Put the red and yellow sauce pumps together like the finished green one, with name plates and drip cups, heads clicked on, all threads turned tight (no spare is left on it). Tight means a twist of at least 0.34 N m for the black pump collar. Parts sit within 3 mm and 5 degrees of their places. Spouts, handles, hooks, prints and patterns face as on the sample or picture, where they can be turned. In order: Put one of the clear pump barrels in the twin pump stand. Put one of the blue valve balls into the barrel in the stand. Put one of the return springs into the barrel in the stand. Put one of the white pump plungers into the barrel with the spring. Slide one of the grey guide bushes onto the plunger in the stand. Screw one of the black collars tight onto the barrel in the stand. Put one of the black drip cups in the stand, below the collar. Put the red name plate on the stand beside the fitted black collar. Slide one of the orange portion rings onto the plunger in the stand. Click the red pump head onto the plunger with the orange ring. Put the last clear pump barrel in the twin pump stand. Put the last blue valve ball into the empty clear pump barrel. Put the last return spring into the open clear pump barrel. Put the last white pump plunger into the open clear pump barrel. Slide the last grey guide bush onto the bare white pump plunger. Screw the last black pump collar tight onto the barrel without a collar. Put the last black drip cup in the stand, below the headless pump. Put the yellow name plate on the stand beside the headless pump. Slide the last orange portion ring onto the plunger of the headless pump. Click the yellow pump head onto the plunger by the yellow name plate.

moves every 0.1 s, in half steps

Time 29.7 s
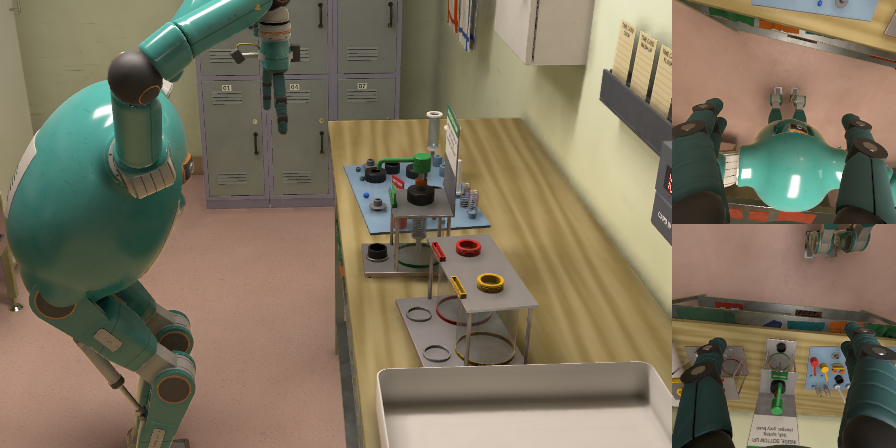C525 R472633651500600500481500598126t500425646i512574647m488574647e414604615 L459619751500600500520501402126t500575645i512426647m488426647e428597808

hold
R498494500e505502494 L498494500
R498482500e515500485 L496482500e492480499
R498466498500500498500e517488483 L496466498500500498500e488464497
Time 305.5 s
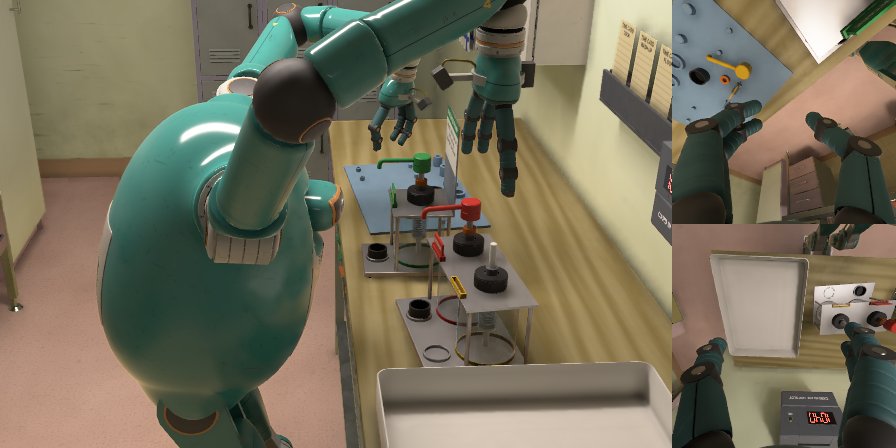C525 R551604514500600500487500599126t500425646i512574647m488574647e489573483 L528662692484598513432499426048t500533646i512468647m488468647e475607725

L546568597506476505500
L554570592506478505500
L561572587504478506500
L565572583504476504500
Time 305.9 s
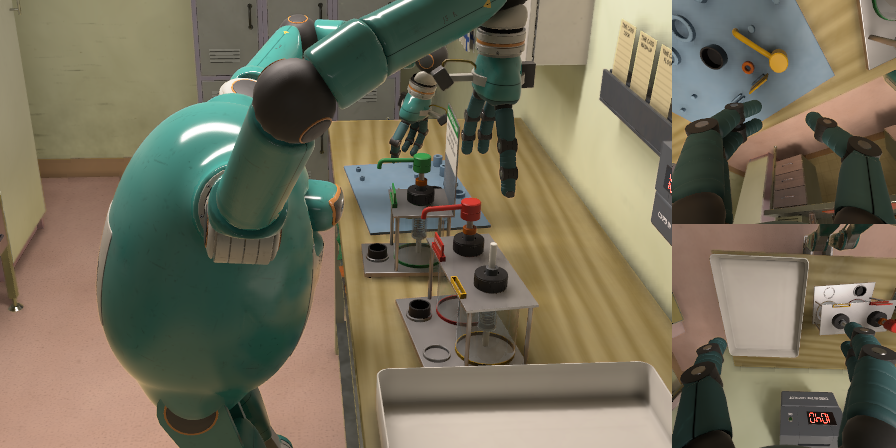C525 R551604514500600500487500599126t500425646i512574647m488574647e489573483 L539677713476596513447498415048t500533646i512468647m488468647e481614725

L567574581504476504500
L569574577504478506500e576540472
L564568565504480506500e579542465
L556558552504484504500
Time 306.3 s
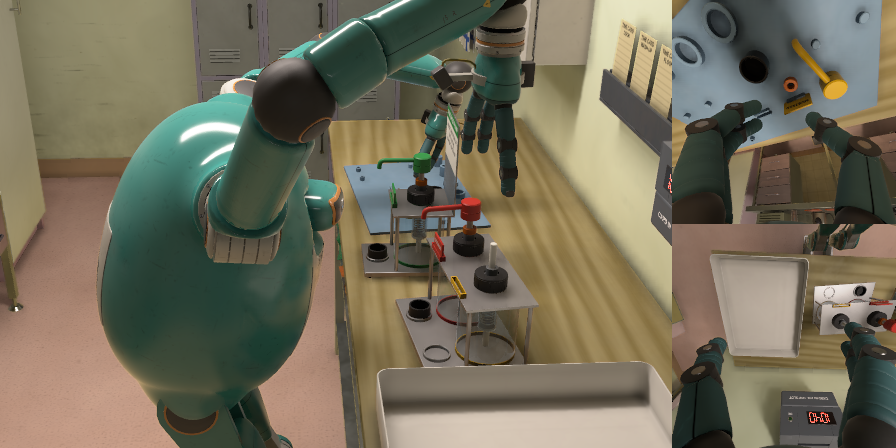C525 R551604515500600500487500599126t500425646i512574647m488574647e489573483 L552692730469595511462499407048t500533646i512468647m488468647e496623720

L539546535502490502500
L528528518502494500500
L515516507502496500500
L508510501
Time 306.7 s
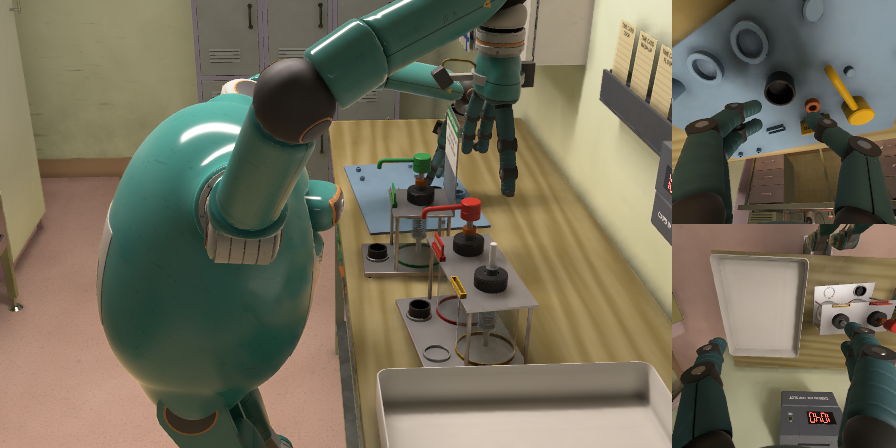C525 R551604514500600500487500599126t500425646i512574647m488574647e489573483 L557699736467594510468499405048t500533646i512468647m488468647e505629715

hold
hold
hold
hold
hold
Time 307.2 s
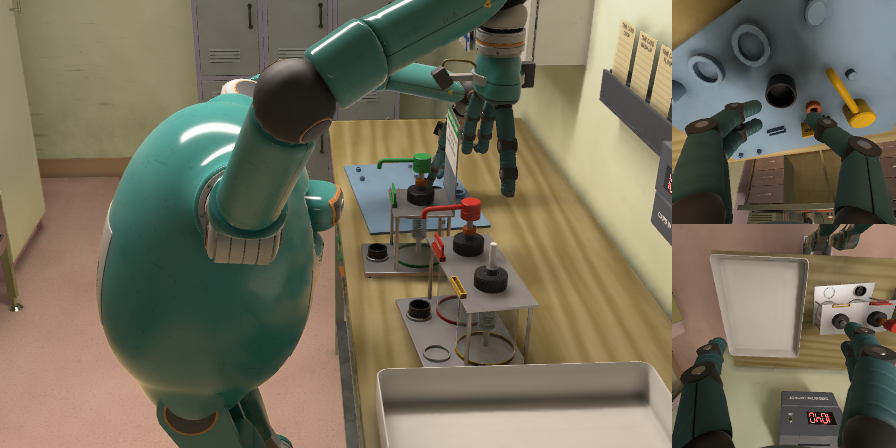C525 R551604514500600500487500599126t500425646i512574647m488574647e489573483 L558699736467594511468500405048t500533646i512468647m488468647e505629714

L506510501
L512522501
L510532499
L504534500502500498500t500495500i500505500m500504500
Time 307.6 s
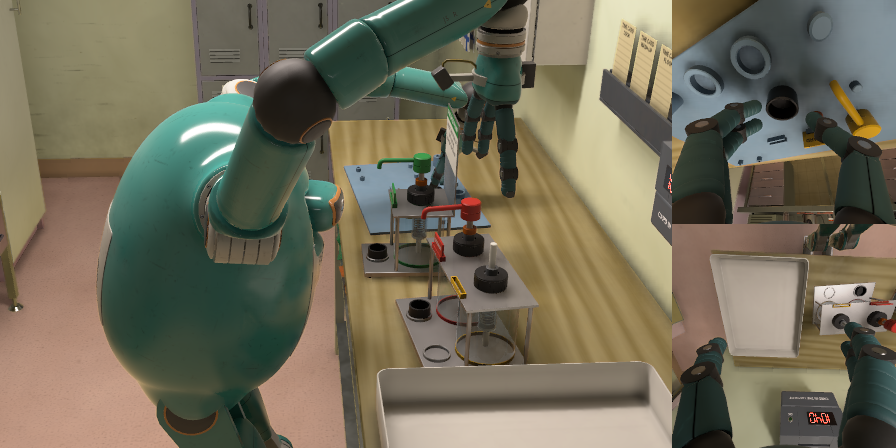C525 R551604514500600500487500599126t500425646i512574647m488574647e489573483 L560704736467594511468500405048t500533646i512468647m488468647e508632712

L500530502m500505500
L500520500t500495500i500506500m500505500
L500510500t500494500i500506500m500505500
Lt500494500i500506500m500505500
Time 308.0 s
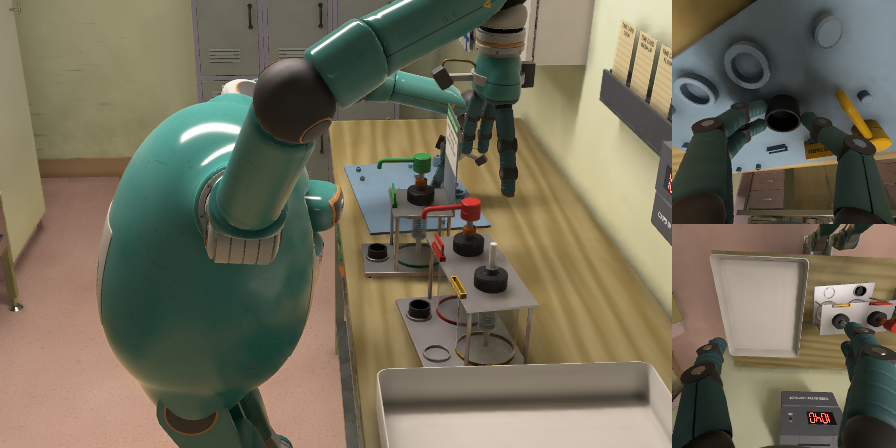C525 R551604514500600500487500599126t500425646i512574647m488574647e489573483 L560708736468594511468500405036t500527646i512474647m488473647e508634712

L500500500t500494500i500506500m500505500
Lt500498500i500501500m500501500
Lt500495498i500503499m500503499
Lt500492497i500506498m500505498
hold
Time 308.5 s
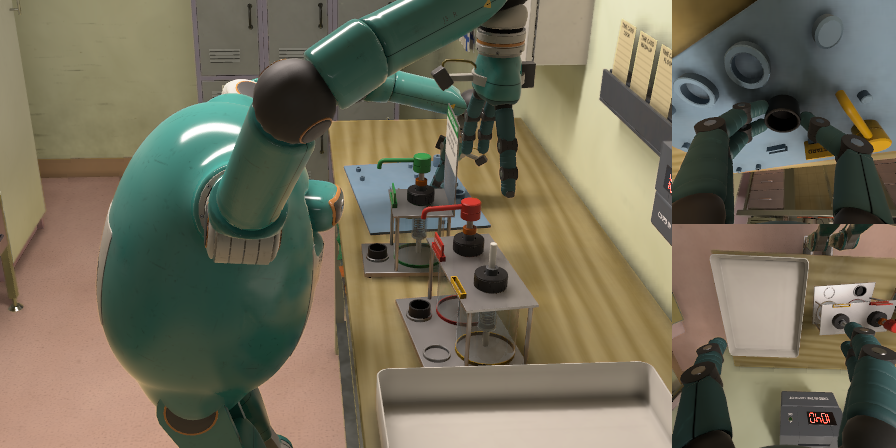C525 R551604514500600500487500599126t500425646i512574647m488574647e489573483 L560708736468594511468500405033t500525646i512475647m488475647e508634712

Li500507498m500506499
L500496500m500506499
L500480500
L498458498500502500500
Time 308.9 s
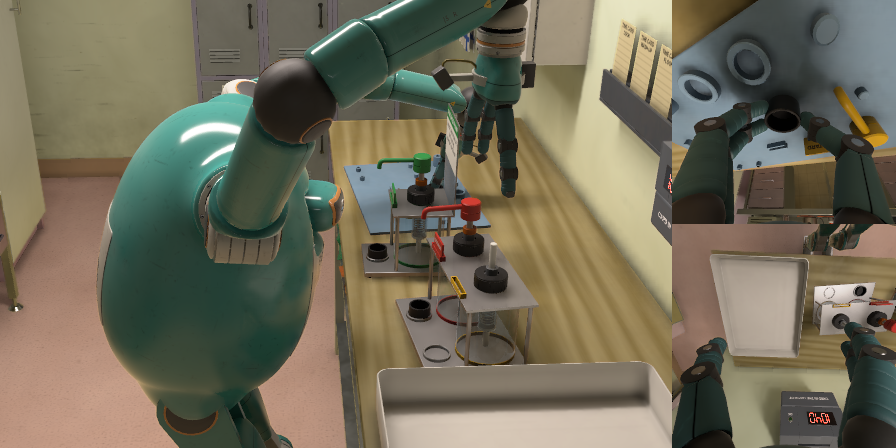C525 R551604515500600500487500599126t500425646i512574647m488574647e489573483 L560705736468594511468500405032t500525645i512476647m488475647e508634713

L489428489500516500500
L478408476498530500500
L464404457498538500500
L451408440498540500500
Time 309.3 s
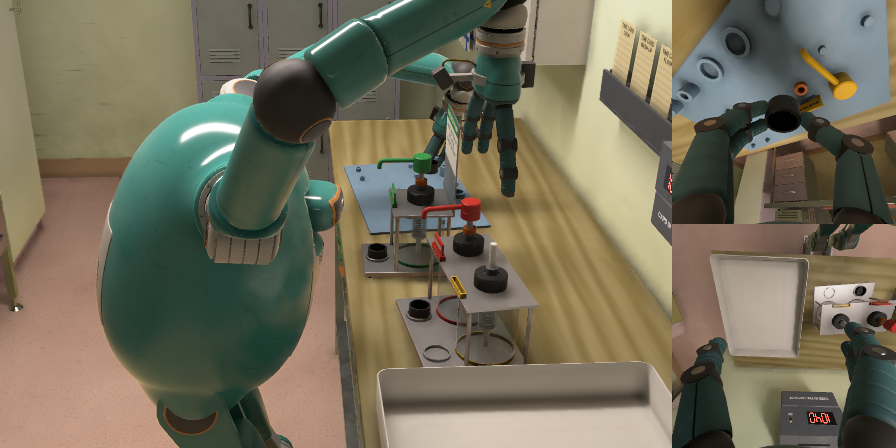C525 R551604514500600500487500599126t500425646i512574647m488574647e489573483 L554686729472594518447500415032t500525645i512476647m488475647e499622719

L442414429496542500500
L437420419496544498500
L436428411494544499500
L438430407494544499500
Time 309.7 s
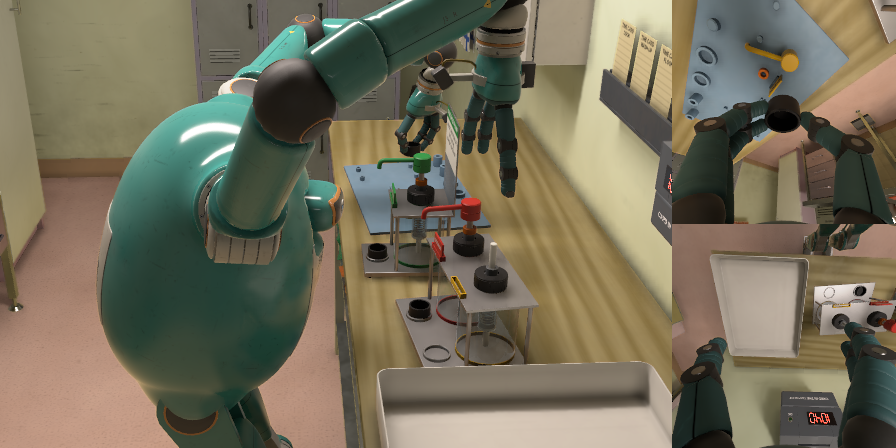C525 R551604514500600500487500599126t500425646i512574647m488574647e489573483 L541669711480595523423499437032t500525645i512476647m488475647e484612724

L444434402494544499500
L449436398494544499500e482468497
L457438393494544499500
L465440387494544499500
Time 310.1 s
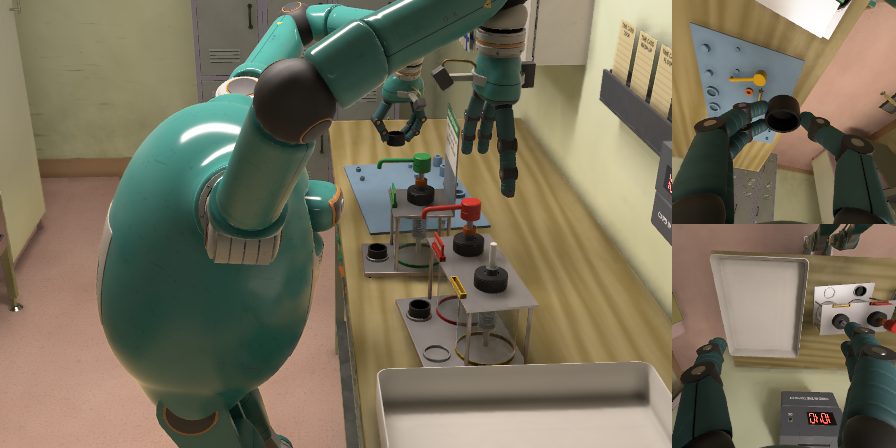C525 R551604514500600500487500599126t500425646i512574647m488574647e489573483 L531656689491596525406500466032t500525645i512476647m488475647e479605724

L472446382494544497500
L480450381494544497500
L484454377496544496500e565466459
L486460375496544496500
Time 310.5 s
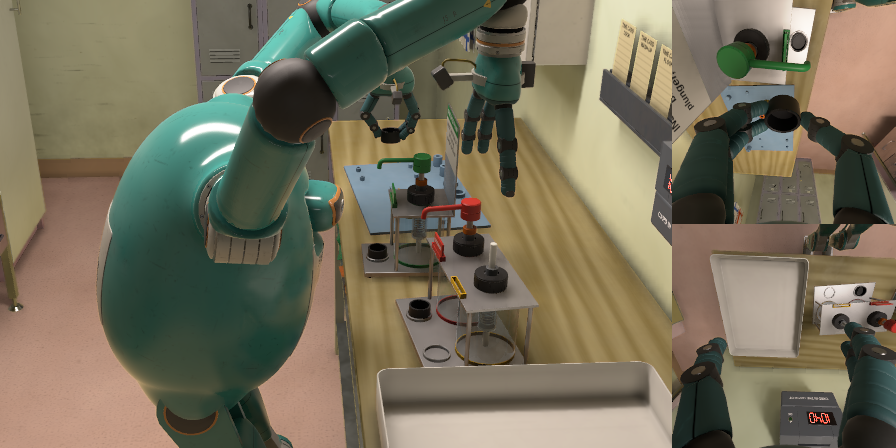C525 R551604515500600500487500599126t500425646i512574647m488574647e489573483 L527646667501597523400503495032t500525645i512476647m488475647e490600717

L484466375498544496500
L481472373500544496500e576456421
L479478373500544496500e563442409
L477486373502544496500e560448401
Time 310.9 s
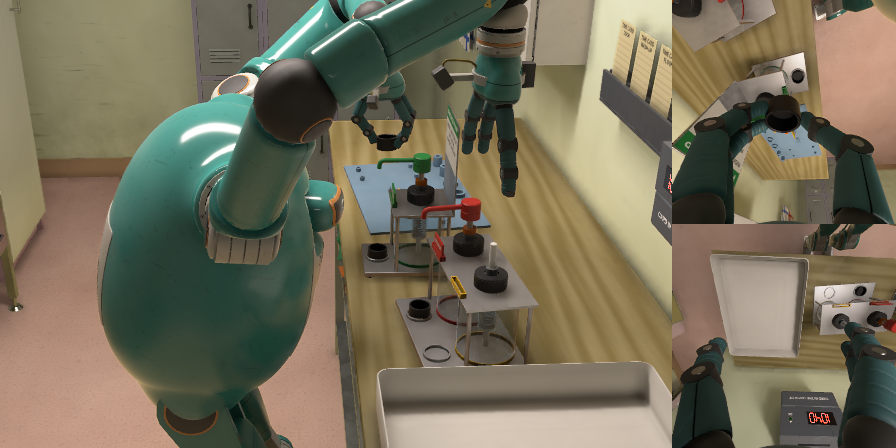C525 R551605515500600500487500599126t500425646i512574647m488574647e489573483 L523639636514597521405506532032t500525645i512476647m488475647e506589700

L479500373502544496500e563466392
L485512373504544496500e562478380
L494532378504544498500e558494377
L502548381504544498500
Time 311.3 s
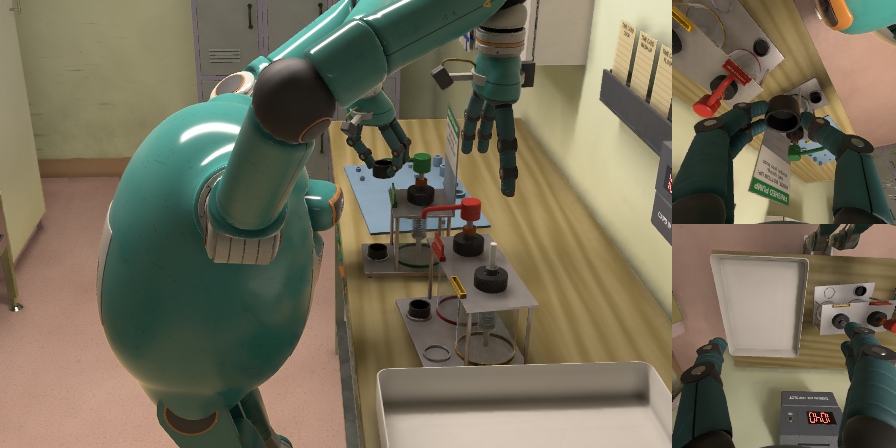C525 R551605514500600500487500599126t500425646i512574647m488574647e489573483 L521644609523596519421507561032t500525645i512476647m488475647e519584674

L513566393506544498500
L522576402506544498500
L529590413504544498500e535552419
L536596423504544498500e529558433
